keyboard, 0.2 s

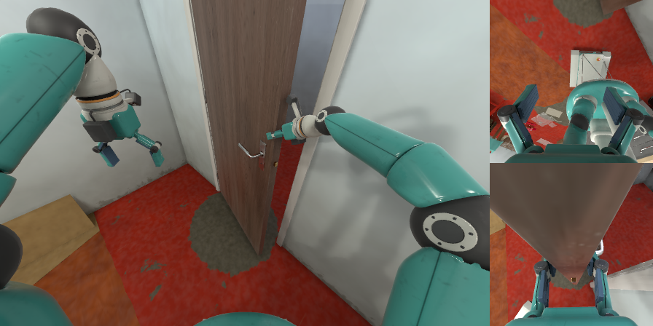R 116 321 541, -42 58 70, 86 1 51, 40. L -254 254 292, 0 100 0, 100 0 0, 96. Camera 1452, 0 65 76, 100 0 0

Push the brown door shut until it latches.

R> d35 w23 q3 x10
